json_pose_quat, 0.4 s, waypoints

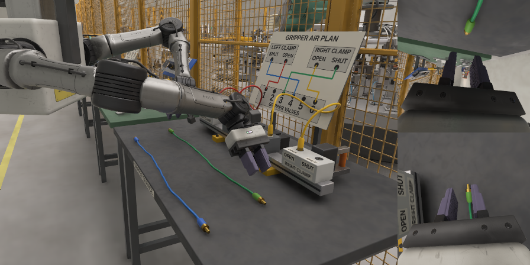R 692 -288 89, 37 -62 -69, -87 -50 -2, 28. L 401 219 89, -33 57 -75, -85 -52 -2, 28. Base. Camera 589 -998 409, -6 95 -31, 100 7 0
{"right": {"position": [0.692, -0.288, 0.089], "rotation": [0.186, 0.794, -0.465, 0.343], "gripper": 0.028}, "left": {"position": [0.401, 0.219, 0.089], "rotation": [0.181, -0.818, 0.453, 0.305], "gripper": 0.028}, "base": [0.000, 0.000, 0.000]}

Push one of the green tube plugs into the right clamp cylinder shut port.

{"right": {"position": [0.691, -0.290, 0.074], "rotation": [0.198, 0.798, -0.448, 0.352]}, "left": {"position": [0.394, 0.227, 0.074], "rotation": [0.185, -0.807, 0.460, 0.322]}}
